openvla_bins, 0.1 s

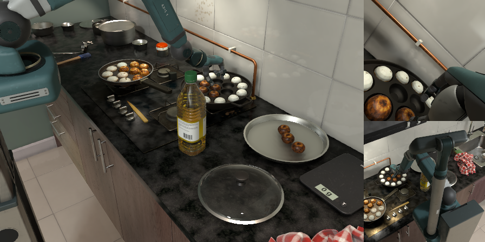R 136 -161 1352, 27 71 65, 80 -54 26, 19, tips 15 23 125, 15 71 126, 6 43 74. Base. Camera 708, -3 -84 -55

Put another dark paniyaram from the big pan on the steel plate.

128 128 128 128 128 128 51 128 128 128 128 128 128 128 128 128 128 128 128
